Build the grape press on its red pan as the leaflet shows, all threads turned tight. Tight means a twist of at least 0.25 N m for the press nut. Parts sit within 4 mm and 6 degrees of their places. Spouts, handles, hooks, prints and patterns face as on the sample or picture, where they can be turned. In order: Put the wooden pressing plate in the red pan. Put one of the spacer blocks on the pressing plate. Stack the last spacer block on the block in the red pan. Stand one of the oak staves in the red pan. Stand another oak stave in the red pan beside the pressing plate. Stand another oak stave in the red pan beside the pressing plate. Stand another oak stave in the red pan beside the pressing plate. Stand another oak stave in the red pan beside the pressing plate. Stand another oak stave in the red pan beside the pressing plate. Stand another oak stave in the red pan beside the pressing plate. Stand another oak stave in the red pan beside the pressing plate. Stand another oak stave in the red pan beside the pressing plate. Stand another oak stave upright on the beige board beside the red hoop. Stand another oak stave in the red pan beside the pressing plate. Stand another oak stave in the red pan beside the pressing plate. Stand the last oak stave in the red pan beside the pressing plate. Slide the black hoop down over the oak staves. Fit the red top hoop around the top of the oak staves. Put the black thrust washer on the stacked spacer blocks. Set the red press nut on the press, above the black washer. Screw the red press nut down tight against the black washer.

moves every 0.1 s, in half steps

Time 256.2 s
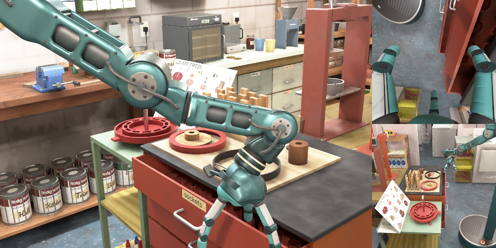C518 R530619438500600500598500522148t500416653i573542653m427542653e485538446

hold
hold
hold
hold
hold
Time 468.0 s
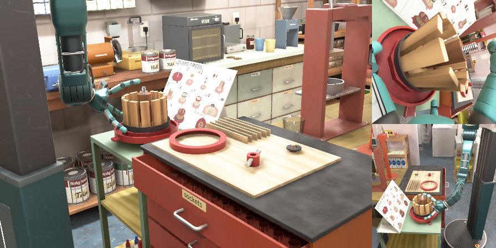C518 R453604626591539512531454417148t500393636i595555637m406554638e426561543

hold
hold
hold
hold
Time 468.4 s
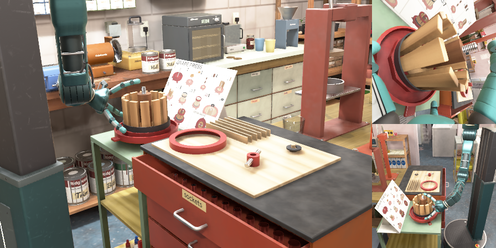C518 R453604626591539512531454417148t500392635i595555637m405555637e426561543

hold
hold
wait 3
R500482500501500504500t500503503i497498502m503498502
R500458500502502511500t500508507i492495505m508495505
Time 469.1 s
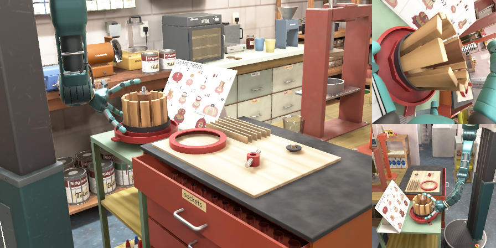C518 R452602626591540513531455417148t500393636i594554638m406554638e426561542

R501428499508504520500t500512510i489494508m511494508
R501406499510508526500t500511509i490494508m510494508
R503392500510508529500t500510507i491495507m509495507
R507392496508510530500t500510506i489494508m511494508
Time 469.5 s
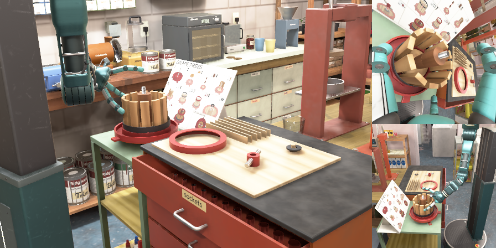C518 R452587626584553512535464413148t500405646i584548646m416548645e428562542

R525414474507510531500t500509505i488493506m512493506
R545444451507512531500t500508504i488493504m512493504
R563474432508514530500t500507502i489494502m510494502
R573494420508514530500t500507500i490494500m509495500
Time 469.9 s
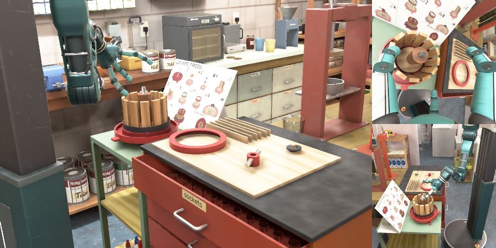C518 R460572617568572510534480408143t500417653i568539653m432539653e433563540

R576508414506514530500t500506500i490494500m510494500
R573518417504514529500t500506500i491495500m510494500
R572528421504514529500t500510500i490494500m510494500
R570536425503514530500t500510500i490494500m510494500
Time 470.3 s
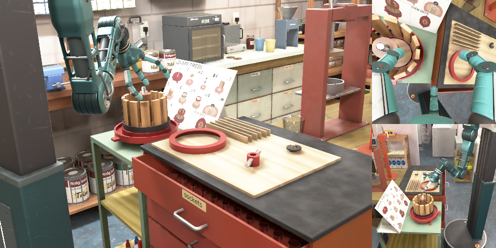C518 R476575599551586507529491405117t500427653i556532653m444532653e440566528

R567542425503514530500t500509500i491495500m509495500
R569544424501516528500t500508500i496498500m504498500
R569544424501516528500t500509500i497498500m503498500
R569544424501516528500t500509500
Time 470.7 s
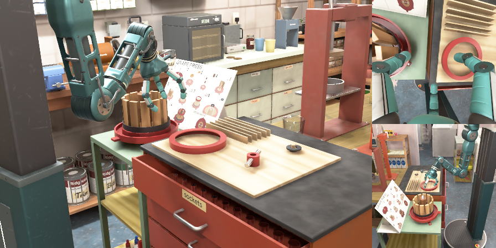C518 R490585583531595505519498402098t500439653i548528653m452528653e442567519

R569544424499516528500t500500499i496497500m505497500
R570546426497516527500t500507500i485491498m515491498
R569544427497516527500t500502500i501500500m500500499
R564540431499514525500t500505500i499499500m501499500
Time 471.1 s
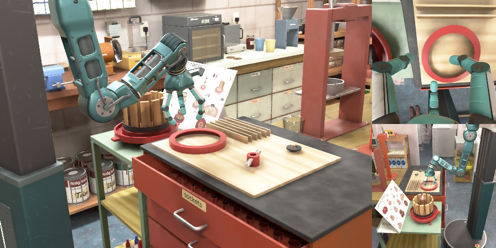C518 R504595566511599502508501400079t500446653i539523652m461522652e448567518

R551530446498510518500t500501500i507504501m493504501
R532522463496508514500
R515510481i504502500m496502500
hold
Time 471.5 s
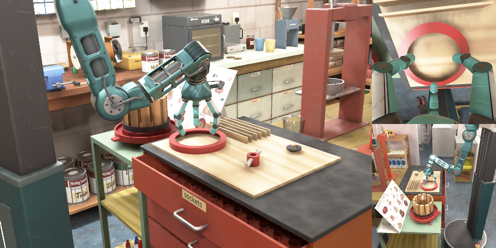C518 R512600558499600501502501400088t500447653i545526653m455526652e454566518

R499500501
hold
hold
hold
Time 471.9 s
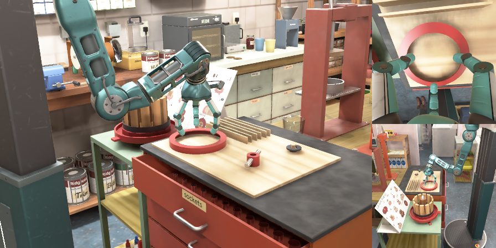C518 R512600558500600500502500400090t500447653i546527653m454527652e454566518

R500516500
R500532500
R500538500
R500534500
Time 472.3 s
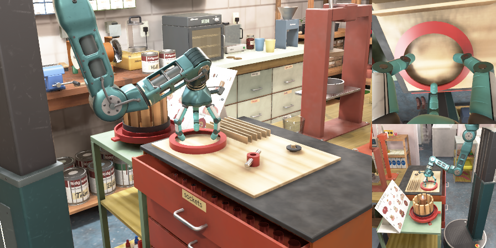C518 R512605558500600500502500400090t500447653i546527653m454527652e453566518

R500520500
hold
R500500500
hold
Rt500497500i502501500m498501500
R500502500t500491500i507504500m493504500
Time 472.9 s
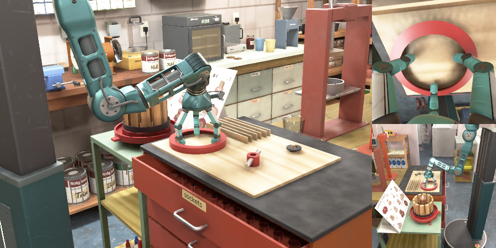C518 R512608558500600500502500400090t500447653i546527653m454527652e452566518

Rt500486500i512507500m488507500
R500502500t500484500i515508500m485508500
Rt500485500i517510499m483510500
Rt500481499i521512498m479512499
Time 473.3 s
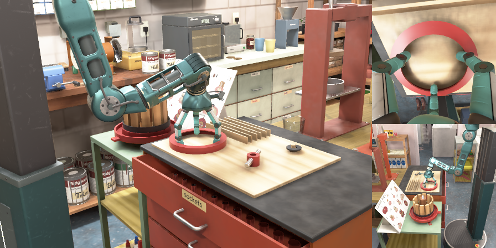C518 R512608558500600500502500400106t500437654i553530655m447530654e452566518

Rt500478497i524514496m476514496
Rt500477495i527515493m474515493
Rt500473492i529517490m471517490
Rt500471492i532518488m469518488
Rt500469491i534520486m466520486
Rt500468490i537521484m463521484
Rt500466489i540523482m461523482
Rt500465488i542524479m458524479
Rt500463487i544526477m456525477
Rt500462486i547527474m454527474
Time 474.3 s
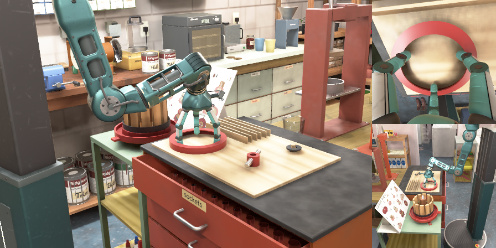C518 R512607558500600500502500400108t500437655i554531657m446531657e452566518

Rt500460486i549528472m452528472
Rt500460486
Rt500460485m450529472
Rt500459485i550529471
Rt500457484
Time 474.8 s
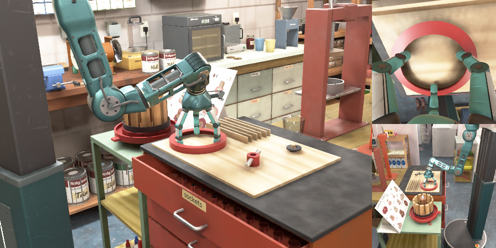C518 R512608558500600500502500400108t500437654i554531657m446531656e452566518

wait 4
R500488500
R500468500
R501440501
R497424506500496500500
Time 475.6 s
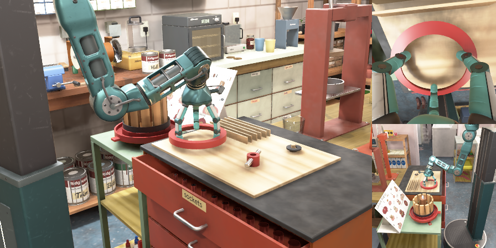C518 R512602558500600500502500400108t500437654i554531657m446531656e454566518

R479428530500492500500
R459442559500492500500
R448456577500490500500
R445462585500490500500
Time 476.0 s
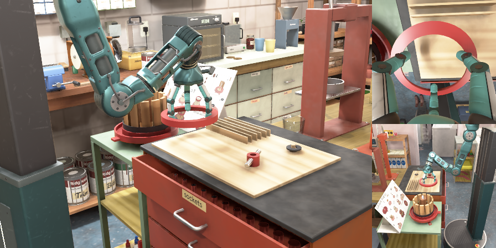C518 R505589568500600500508500400108t500437654i554531657m446531656e456565523

R445466585501490501500
R446464584501490501500
R445464582503490500500
R444464584503490500500
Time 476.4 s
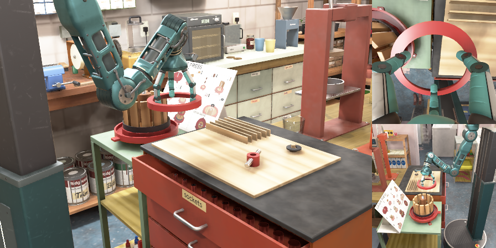C518 R493582587500600500515500401108t500437654i554531657m446531656e457563532

R444464584500490500500
R444464584500490500500
R444464584501490501500
R446464584503490500500
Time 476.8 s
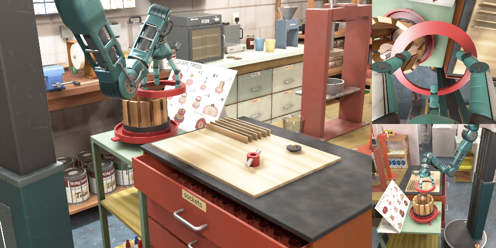C518 R480575605500600500522500403108t500437654i554531657m446531656e457558545

R448464582501490499500
R447468581500490500500
R447484578501488501500
R451506568503488500500
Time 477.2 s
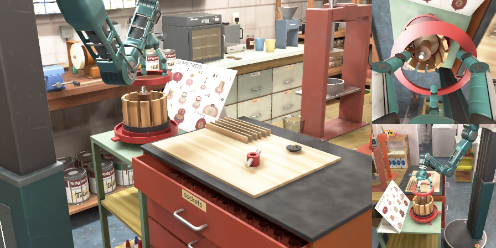C518 R469569623500600500530500405108t500437654i554531657m446531656e455552558

R471540540501490499500
R492564512500492500500
R503562497501496501500
R504540496
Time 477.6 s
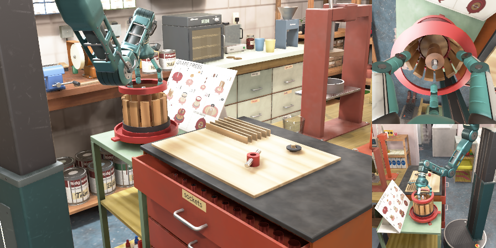C518 R465580629500600500536500407108t500437654i554531657m446531656e452553557

R502518496
hold
hold
hold
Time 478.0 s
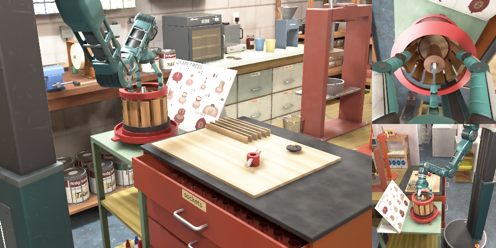C518 R465583628500600500536500407108t500437654i554531657m446531656e452554555

hold
hold
hold
hold
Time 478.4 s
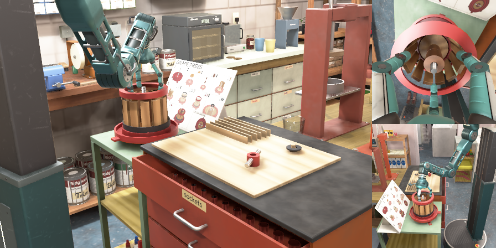C518 R465583628500600500535500407108t500437654i554531657m446531656e452554555

hold
hold
R500498500
R500502500
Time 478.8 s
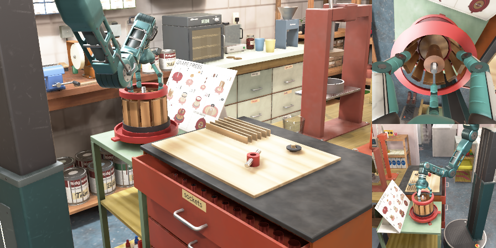C518 R465583628500600500535500407108t500437654i554531657m446531656e452554555

R499506499
R499508499
R499508499
R500508500
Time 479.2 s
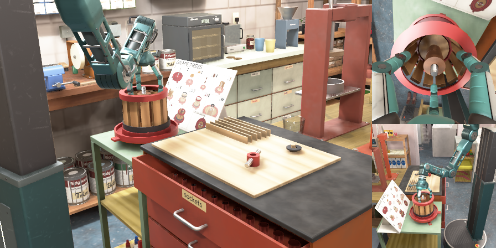C518 R465586628500600500535500406108t500437654i554531657m446531656e451555555

R500506500
R500506500
R501506499
R500506497
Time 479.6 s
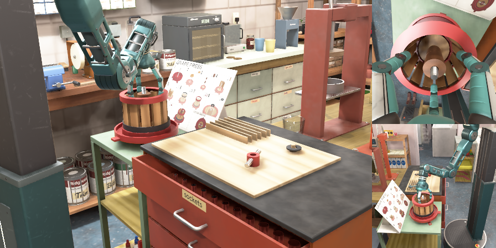C518 R465588628500600500535500407108t500437654i554531657m446531656e451555554

R499506499
R499506499
R500506500
R500506500
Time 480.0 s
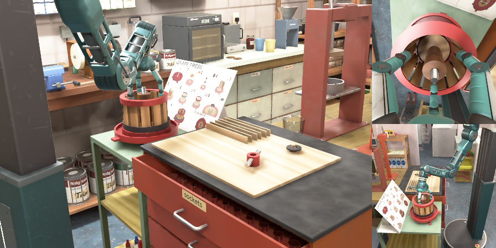C518 R465590628500600500535500407108t500437654i554531657m446531656e451555553

hold
hold
R500500497500500500500
hold
R500500500
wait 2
R500502500t500465489i541524479m461522481
Rt500497498i516509493m486508494
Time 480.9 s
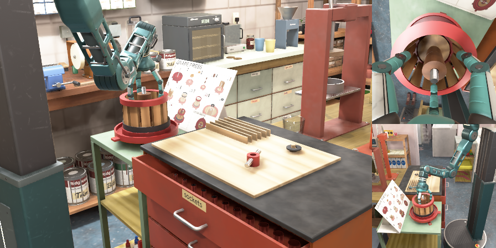C518 R465590628500600500535500407107t500437654i554531657m447531656e451555554

Rt500506499i505503495m497502496
Rt500508499i500500496m502499497
R500502497t500509500i495497498m507496499
Rt500508500i491495500m509495500
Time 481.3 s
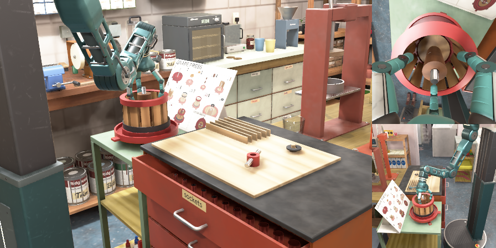C518 R465590628500600500536500407099t500445653i552530652m449529653e451556553

Rt500506500i489494500m510494500
Rt500504500i490494500m510494500
Rt500505500i490494500m510494500
R500496500t500510500i490494500m510494500
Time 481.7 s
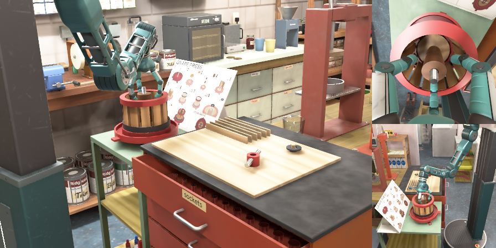C518 R465590628500600500535500406076t500452653i540523653m461522653e451556553

R500480500t500512500i495497500m505497500
R501460501t500505500i495497500m504498500
R507440496500508500500t500501500i498499500
R519432485500518500500t500509497i487492496m514492496
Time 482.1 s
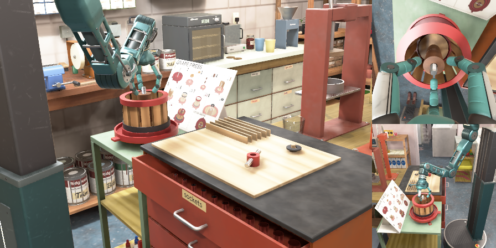C518 R466583628500600500533500406060t500461653i533519653m467519653e452554555

R544460462500524500500t500503500i498499500m501499500
R571498441500528500500
R585518430500530500500t500497501
R587520429500530500500
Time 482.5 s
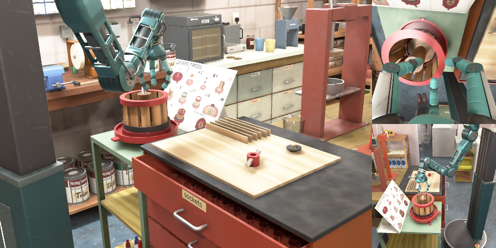C518 R479579617500600501514501401054t500464652i531518652m469518653e456557549

R585518430500530500500
R584518432499530499500
R584518432497528500500
R587518432499528499500
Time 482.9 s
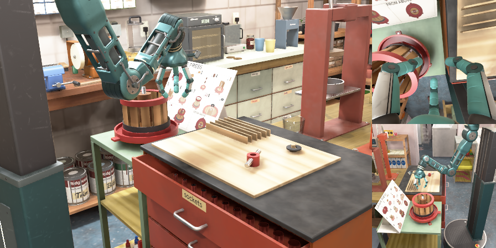C518 R497583602500600500492500400055t500464652i531518653m469518653e460559540

R585520430500530500500
R585520430500530500500
R585518430499530499500
R585518430499530499500
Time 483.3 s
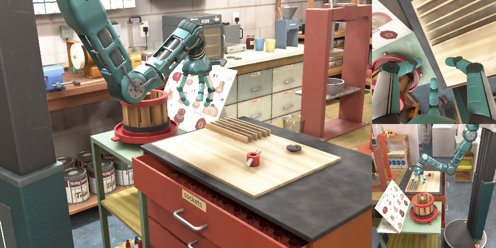C518 R516587587500600500470500405055t500464652i531518653m469518653e464560534

R585516433499530499500
R584518432499528499500
R585518430500528500500
R585518430500530500500
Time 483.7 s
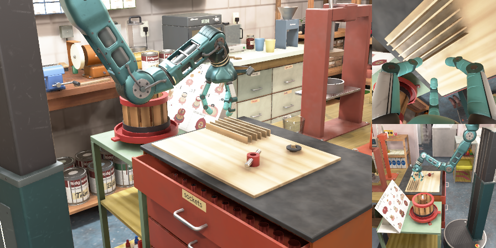C518 R534591572499600500450500413055t500464652i531518653m469518653e471558529

R585518430499530499500
R585518430499530499500
R584518432500530497500
R584516432500530497500
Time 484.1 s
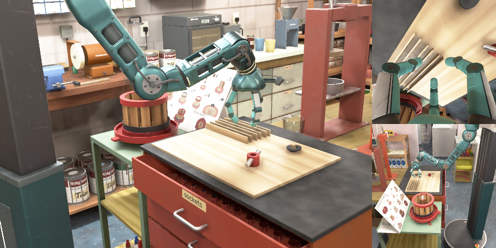C518 R553595557500600500432500427056t500464652i531518653m469518653e480554525

R585518430499528499500
R584518432499528499500
R578516437500528500500
R571514444501526499500
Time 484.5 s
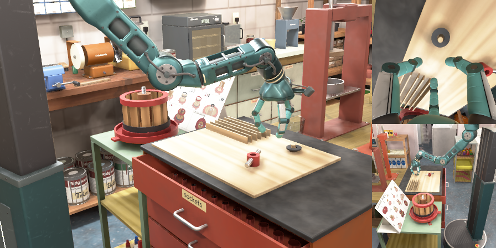C518 R571599542499600500418499443056t500464652i531518653m469518653e492547521

R559510452500520497500
R546508464499514499500
R524504481499508499500
R507502496
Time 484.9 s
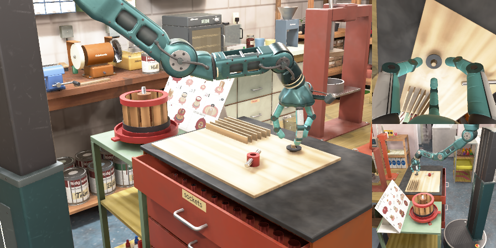C518 R581601534499600500412500453056t500464652i531518653m469518653e500539519

hold
hold
hold
hold
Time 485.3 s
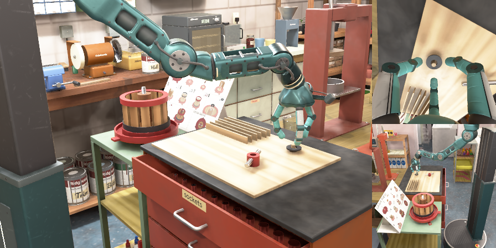C518 R581601535500600500412500453056t500464652i531518653m469518653e500539519

R500514500
R499528501
R499536501
R500532500
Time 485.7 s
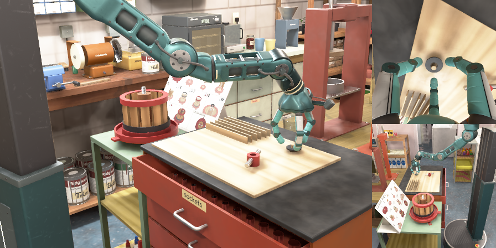C518 R580605535500600500412500453056t500464652i531518653m469518653e500539519

R500520500
hold
hold
hold
Rt500502500i497498500m503498500
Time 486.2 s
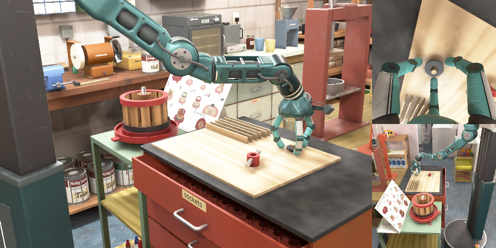C518 R581609535500600500412500453056t500464652i531518653m469518653e501538519

Rt500505500i495497500m505497500
hold
Rt500505500i495497500m505497500
Rt500505500i495497500m505497500
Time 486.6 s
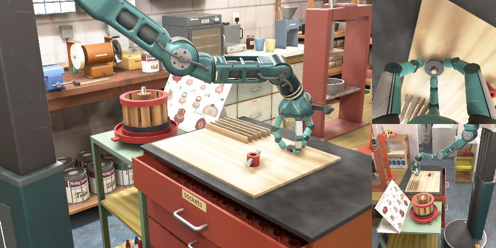C518 R581609535500600500412500453044t500469652i526515653m474515653e500538519

Rt500505500m505497500
Rt500505500i495497500m505497500
Rt500502499i496498498m504498498
Rt500506498i491495496m509495496
